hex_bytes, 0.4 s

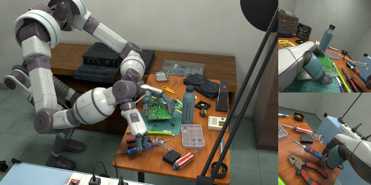R -15 892 972, 3 100 -4, 28 -5 -96, 12, tips 22 40 153, 31 73 155, 6 73 155. L 73 887 1207, 10 54 -84, -99 11 -5, 95, tips 22 -3 154, 30 -116 155, 5 -120 154. Camera 937, -1 54 84, 100 2 0

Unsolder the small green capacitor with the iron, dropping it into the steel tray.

7067274945218EB79DFFD8008008008008008008008008009517595068FC5F794154F800800800800800800800800800
